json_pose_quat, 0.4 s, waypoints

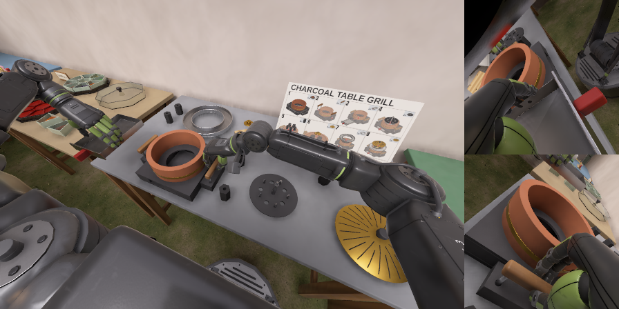R 379 222 82, 0 17 -99, 2 99 17, 11, tips 14 33 123, 21 59 125, 4 59 125, -10 43 56, -21 42 51. L 281 607 150, 2 -1 -100, -4 100 -1, 96, tips 15 21 120, 21 -114 121, 5 -111 124, -13 -110 120, -28 -100 104. Base. Head 23 48. Camera 92 32 519, 62 26 -74, 39 -92 0
{"right": {"position": [0.379, 0.222, 0.082], "rotation": [0.002, 0.008, 0.996, 0.084], "gripper": 0.011, "thumb": [0.014, 0.033, 0.123], "index": [0.021, 0.059, 0.125], "middle": [0.004, 0.059, 0.125], "ring": [-0.010, 0.043, 0.056], "little": [-0.021, 0.042, 0.051]}, "left": {"position": [0.281, 0.607, 0.150], "rotation": [0.011, -0.020, 1.000, -0.004], "gripper": 0.096, "thumb": [0.015, 0.021, 0.120], "index": [0.021, -0.114, 0.121], "middle": [0.005, -0.111, 0.124], "ring": [-0.013, -0.110, 0.120], "little": [-0.028, -0.100, 0.104]}, "base": [0.000, 0.000, 0.000], "head": [0.397, 0.839]}

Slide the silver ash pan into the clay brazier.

{"right": {"position": [0.380, 0.223, 0.075], "rotation": [0.000, 0.009, 0.997, 0.079], "gripper": 0.000, "thumb": [0.021, 0.075, 0.099], "index": [0.020, 0.036, 0.114], "middle": [0.005, 0.038, 0.113]}, "left": {"position": [0.282, 0.608, 0.149], "thumb": [0.010, -0.021, 0.125], "index": [0.020, -0.077, 0.129], "middle": [0.005, -0.095, 0.125], "ring": [-0.012, -0.096, 0.124], "little": [-0.027, -0.101, 0.105]}, "head": [0.395, 0.839]}
